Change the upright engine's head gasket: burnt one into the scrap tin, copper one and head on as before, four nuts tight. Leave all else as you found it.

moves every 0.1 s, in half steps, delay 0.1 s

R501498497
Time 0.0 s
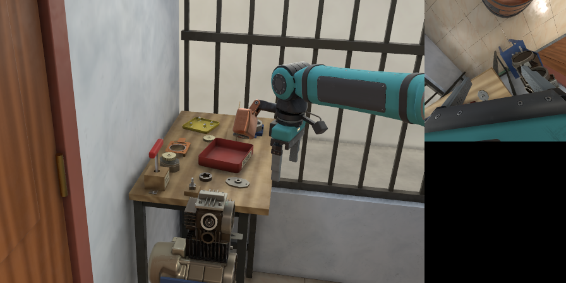C525 R547643513500600500450500413110

E490506
E465521
E431542
E401560
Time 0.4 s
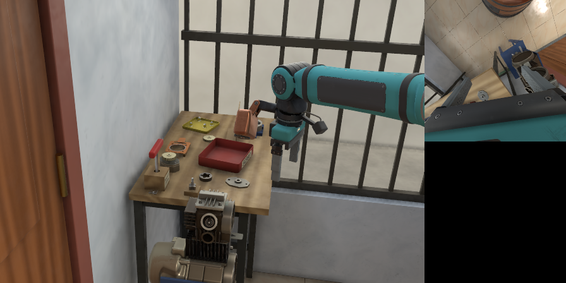C525 R547643513500600500450500413110

E387568
E394564
E421548
hold
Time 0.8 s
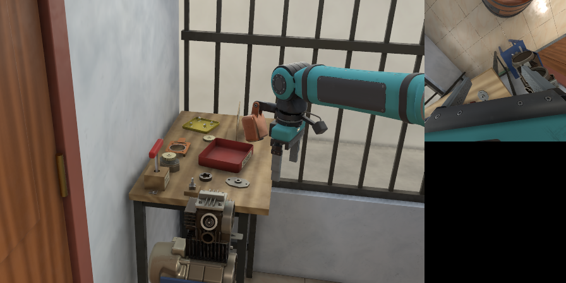C525 R547643513500600500450500413110

hold
hold
hold
hold
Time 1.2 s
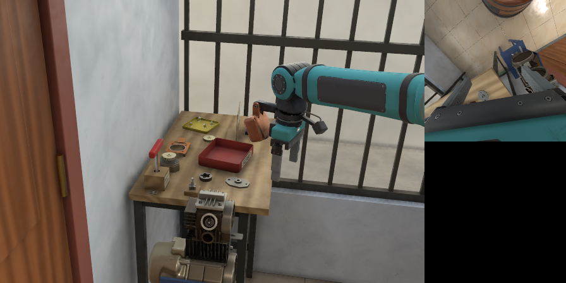C525 R547643513500600500450500413110

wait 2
R502464496
R505428493501500502500
R513388479504504507500
R526372462508506514460
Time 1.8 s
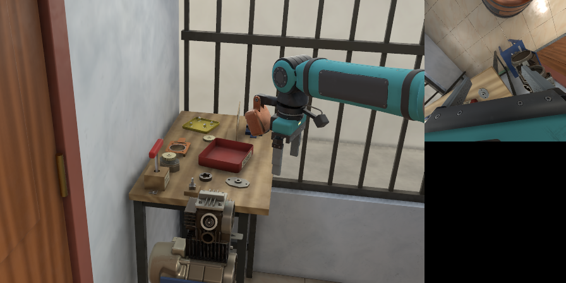C525 R547636512500600500450500413110

R542372436512510521460
R556384418518512526460
R566406401522516531481
R572424394524516534500
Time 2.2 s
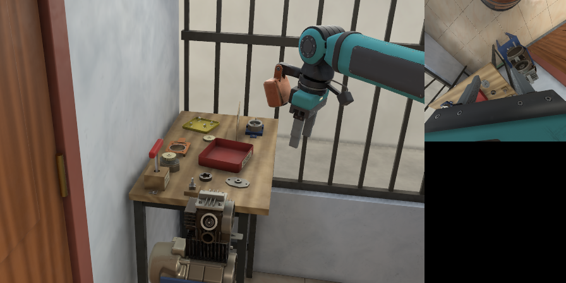C525 R554616503488599508445500416066

R567440402521516531500
R555452419519512526500
R534470449512508516500
R518486474
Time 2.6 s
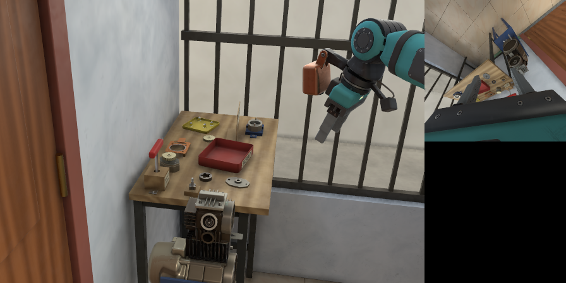C525 R565606487472594522438500422066

hold
R502498499
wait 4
R504496499
hold
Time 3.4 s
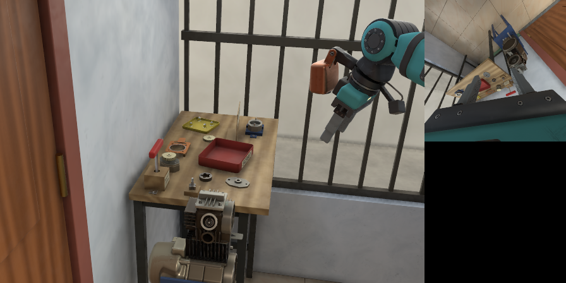C525 R566605485471593523437500422066

hold
hold
R502498499
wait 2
B501497501
B503489506
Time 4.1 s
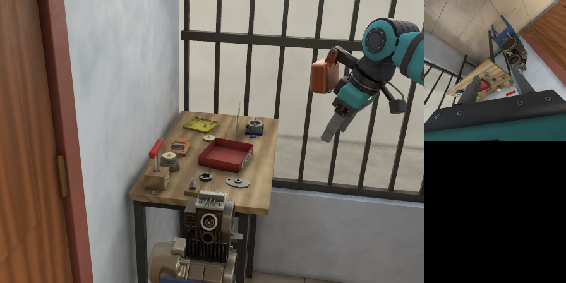C525 R566605485471593523437500422066

B507477512
B511465519
B515455524
B518447529
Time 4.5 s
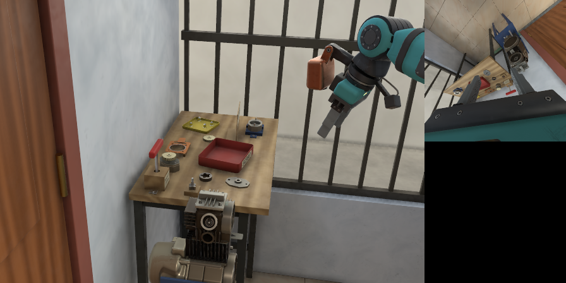C525 R565605493470593522440500420066

B520440533
B522436535
B522435535
B521437534
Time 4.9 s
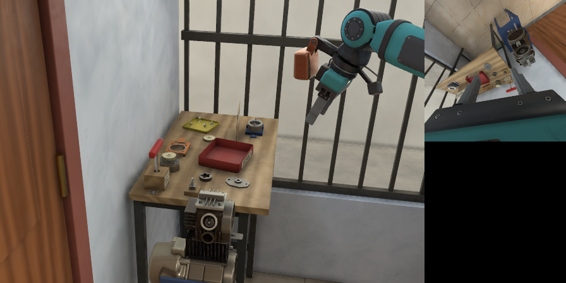C525 R560605515468593519449500414066

B520441533
B518447529
B515455525
B511465519
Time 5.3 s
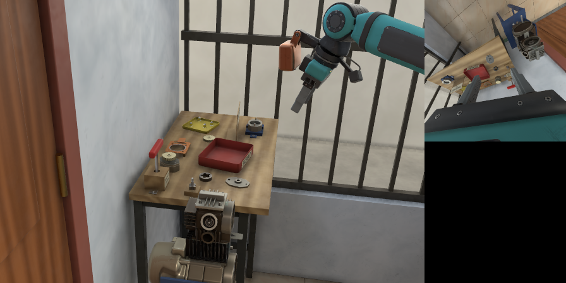C525 R554605531466593516457500410066

B507476513
B504488506
B501493504
B501486507
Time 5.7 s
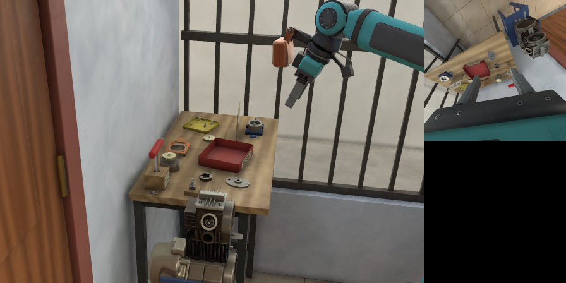C525 R552605536466593515459500409066

B501473514
B502460520
B503450526
B504441530
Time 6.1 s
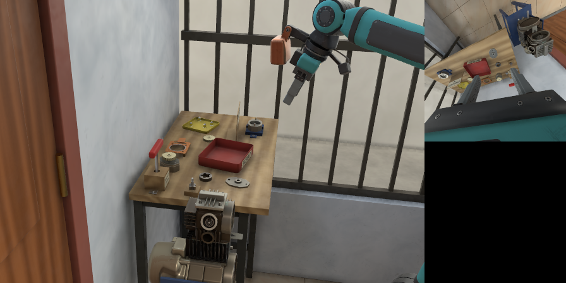C525 R551605543465593514463500407066

B505435533
B505432535
B505432535
B504434534
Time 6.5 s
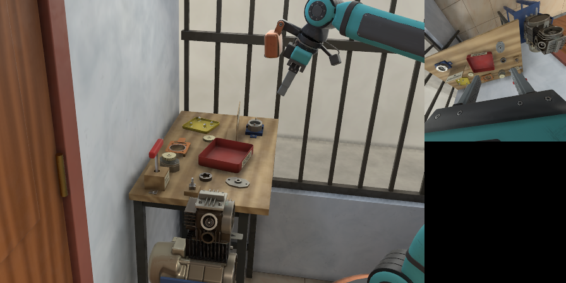C525 R548605564464593510473500404066

B504439532
B504446528
B503455523
B502466518
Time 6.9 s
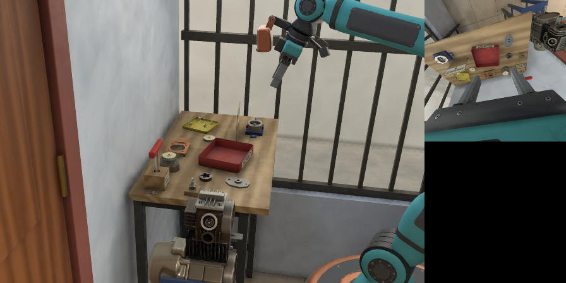C525 R545605577463593507481500402066

B501478512
B500490505
hold
hold
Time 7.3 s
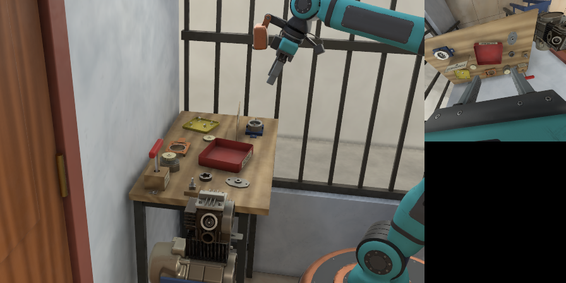C525 R543605582463593506484500401066

hold
hold
R490496477500476498500
R479496449499452494500
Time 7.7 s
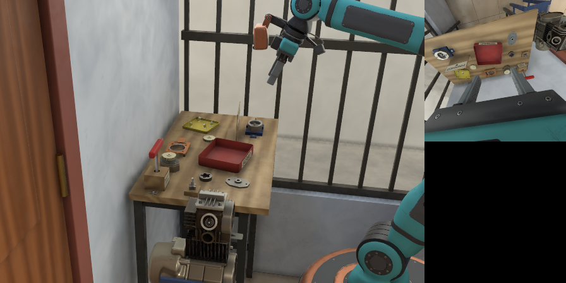C525 R543605582463593506484500401066

R464504416501420490500
R456516397501400488500
R450530385503386486500
R449538381505380487500
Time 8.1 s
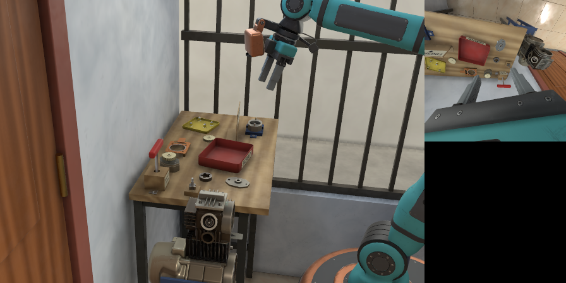C525 R537606569469595492528501404066

R447542381507378488500
R450542381509378489500
R450544384511378491500
R450544384511378494500
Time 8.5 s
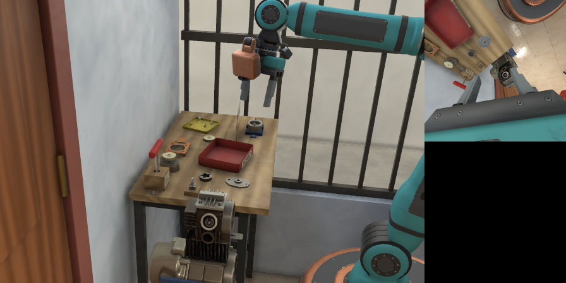C525 R527614547489598481588500452066

R447544388511378496500
R447544387512378498500
R446546389512378502500
R444546389514378504500
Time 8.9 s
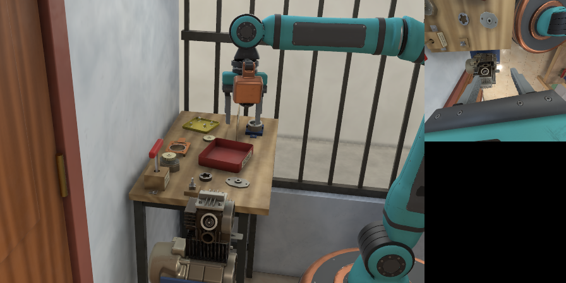C525 R519621531502599485599500511066

R442548391513380507500
R442548389512380509500
R441552389508380510500
R442556393506384511500
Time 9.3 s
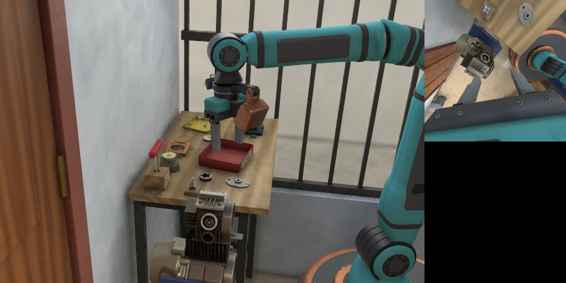C525 R510629512505600496569500572066

R452562411505404509500
R464564435502428508500
R482546462500458506500
hold
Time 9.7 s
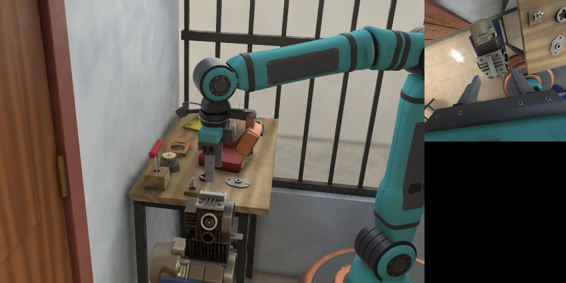C525 R501641497501600500520499598066

R499504496
hold
R500498502500500500500
hold
R502508500500500500466
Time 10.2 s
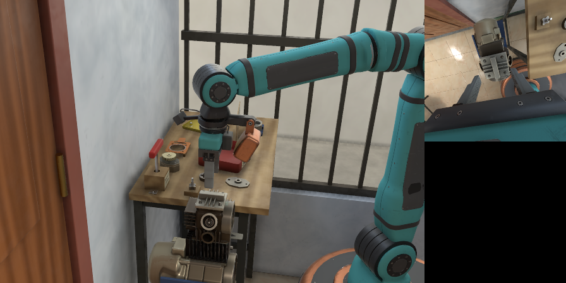C525 R501641497500600500517500599066

R502528500
R502544502
R500550502
R502546502
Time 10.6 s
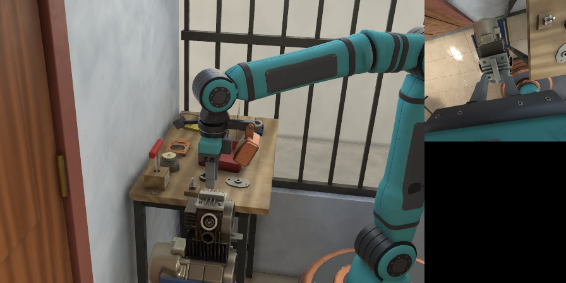C525 R501645497500600500517500599032

R502538502
R502526500
hold
hold
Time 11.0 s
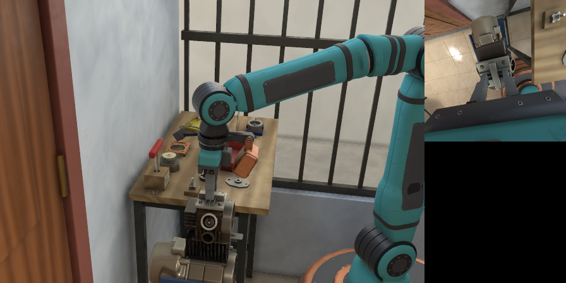C525 R501652497500600500517500599032

hold
R502498502500500500468
hold
hold
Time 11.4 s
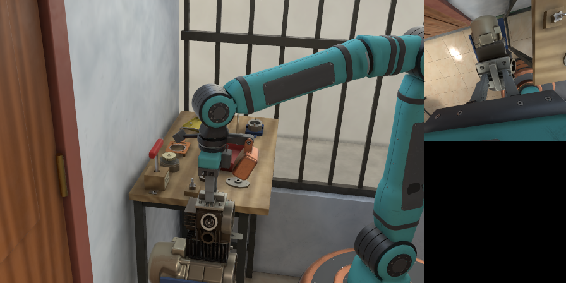C525 R501653497500600500517500599022

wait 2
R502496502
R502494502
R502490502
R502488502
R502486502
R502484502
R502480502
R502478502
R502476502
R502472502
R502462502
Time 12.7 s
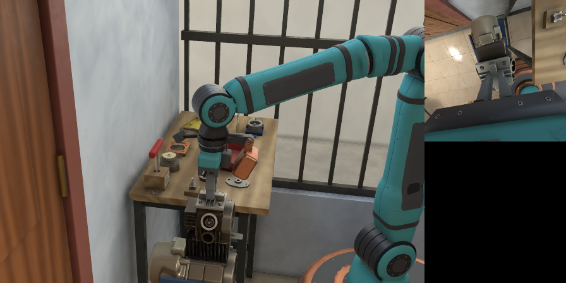C525 R501653497500600500517500599014

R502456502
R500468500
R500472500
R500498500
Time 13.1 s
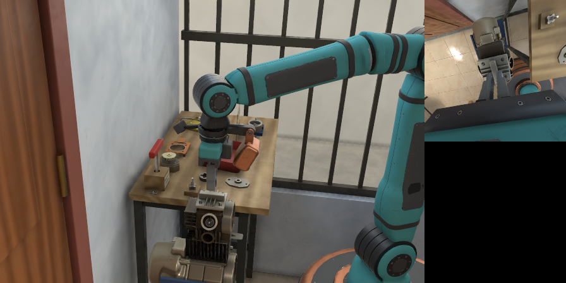C525 R501647497500600500517500599000

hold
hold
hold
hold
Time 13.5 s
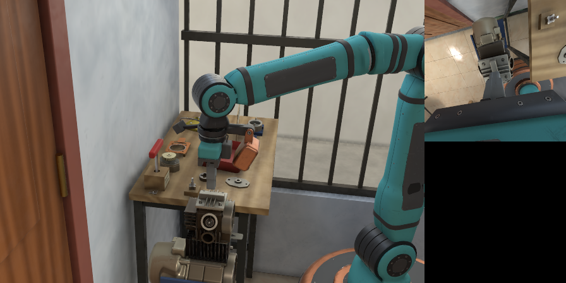C525 R501647497500600500517500599000

R502498502500500500530
hold
hold
hold
R502500500
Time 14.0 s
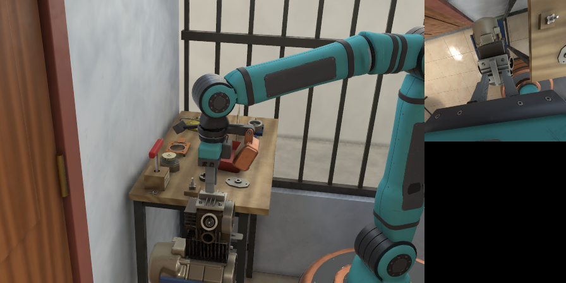C525 R501647497500600500517500599030

R502514500
R502528500
R502534502
R502528502
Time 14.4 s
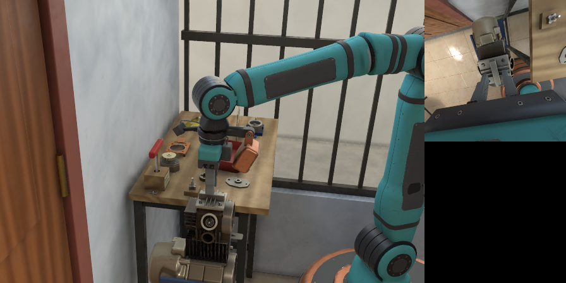C525 R501650497500600500517500599030

R502516502
hold
hold
R502500500500500500470
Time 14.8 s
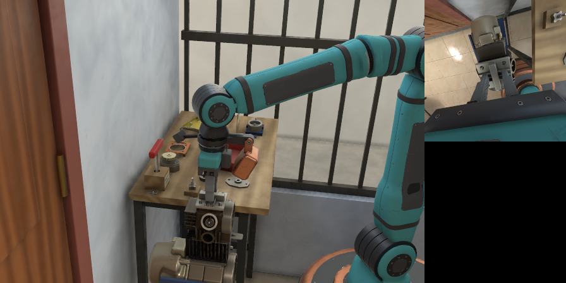C525 R501653497500600500517500599030

hold
hold
hold
hold
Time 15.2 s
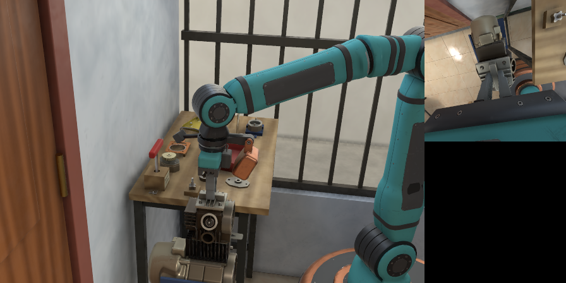C525 R501653497500600500517500599014

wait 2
R502498502
R502494502
R502492502
R502490502
R502488502
R502486502
R502484502
R502482502
R502480502
R502478500
R502478500
R500482500
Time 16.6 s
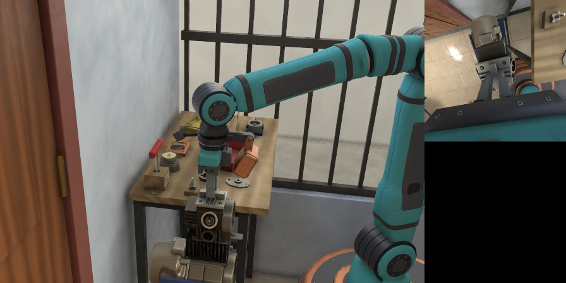C525 R501652497500600500517500599014

R500484502
R502484502
R502484502
hold
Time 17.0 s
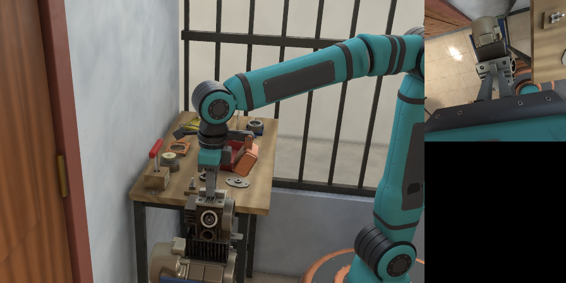C525 R501651497500600500517500599014

hold
hold
R502462502
R502434502
R502400502
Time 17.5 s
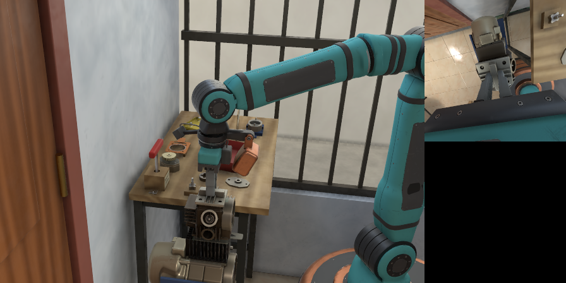C525 R501650497500600500517500599014

R502394500
R500394500
R500398500
R500392502
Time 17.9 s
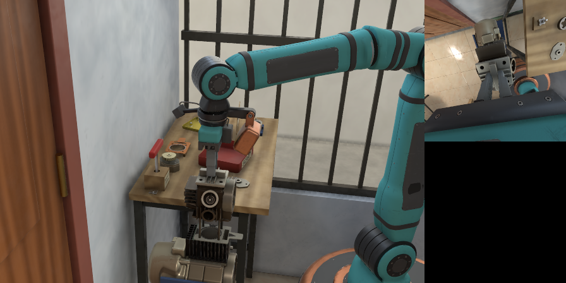C525 R501635497501600500517500599014

R503386506
R507388529498506502500
R511400561500514502500
R513430597500524502500
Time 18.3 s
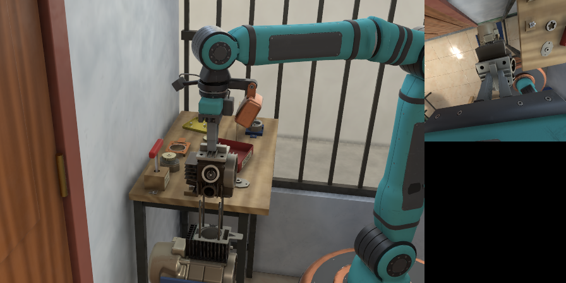C525 R501616499501600500518500598014

R517460623500530502500
R520482637500532502500
R522490643500534500500
R523492644502534499500
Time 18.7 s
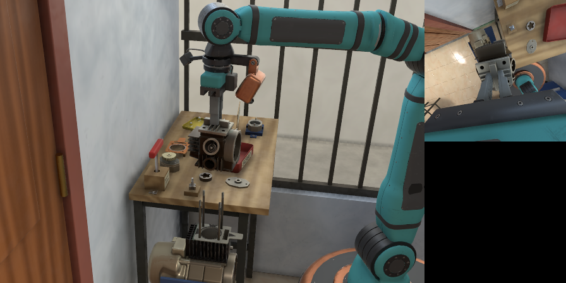C525 R503611518500600500534500594014

R521492642502536499500
R522492641502534499500
R521492642500534500500
R523492644500534500500
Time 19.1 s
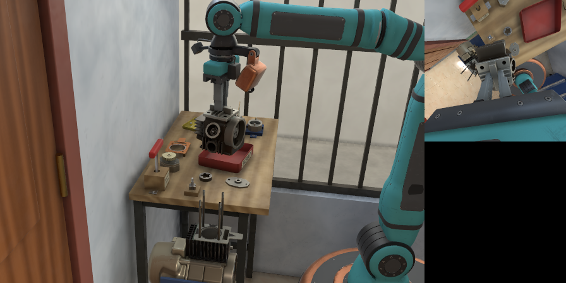C525 R506611539501600500550499587014

R521492643503536501500
R521492643503536500500
R521494642502534499500
R522494643500534500500
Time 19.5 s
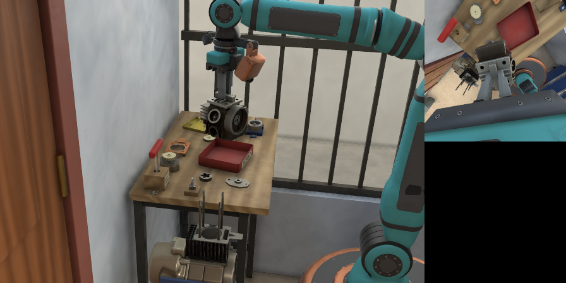C525 R510611563501600501566499575014

R522494643501534499500
R523492642501536499500
R522492642501536498500
R522492640500534500500
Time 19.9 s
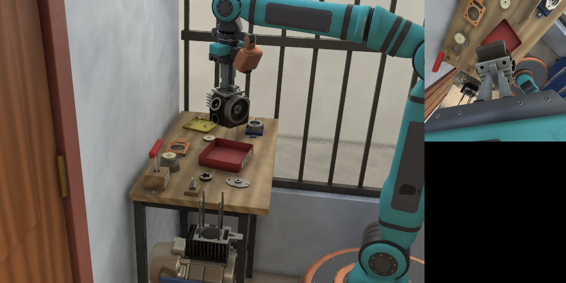C525 R513611589502600501581498558014

R520494642502534501500
R522492640503534499500
R522494642501534498500
R522492642501534498500
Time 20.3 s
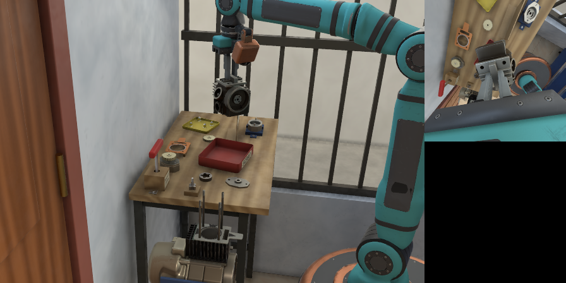C525 R516612610502600501590498544014

R522494642500536500500
R522492641502536501500
R523492639501534498500
R522492640500534498500
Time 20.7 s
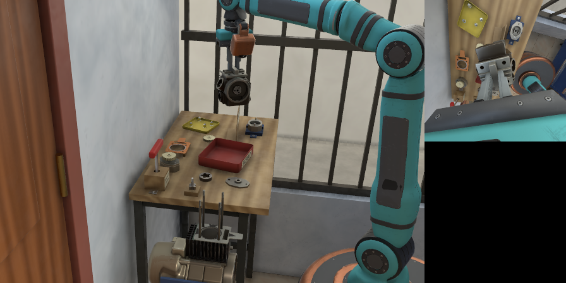C525 R519612633502600500597498525014

R522494639500534498500
R520494641502534500500
R521494639502534500500
R520496639500534500500
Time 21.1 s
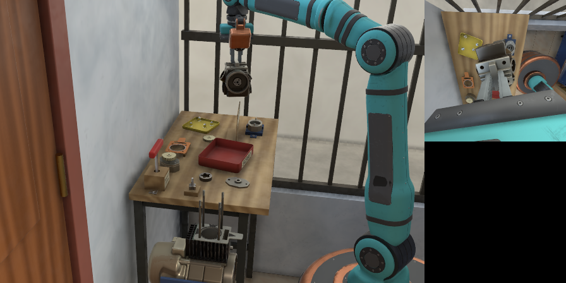C525 R523612660503600500600497503014

R521508634500534498500
R516542605500526498500
R512580569502518500500
R506610531
